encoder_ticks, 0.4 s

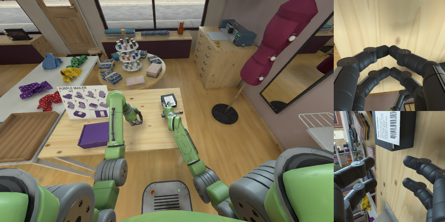R joints -21 -14 33 84 153 53 0, 629 -36 131, 85 15 -50, -49 -9 -87, 39, tips 18 -28 147, 18 28 147, -18 28 147, -18 -28 146. L joints 1 -15 67 65 68 -141 -122, 514 151 156, 13 -21 -97, 99 0 14, 0, tips 19 5 146, 18 -7 146, -18 -5 147, -18 7 147. Torso joints 740. Base. Camera 107 -8 780, 61 -4 -79, -7 -100 0
1812,1894,2428,3009,3786,2653,2049,39,18,-28,147,18,28,147,-18,28,147,-18,-28,146,2061,1878,2814,2791,2822,439,660,0,19,5,146,18,-7,146,-18,-5,147,-18,7,147,740,0,0,2048

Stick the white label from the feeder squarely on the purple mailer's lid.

1809,1895,2429,3009,3781,2654,2052,39,18,-28,146,18,28,146,-18,28,146,-18,-28,146,2065,1877,2815,2791,2824,439,657,0,19,1,145,18,-2,144,-18,-1,144,-18,3,144,740,9,-65,2052
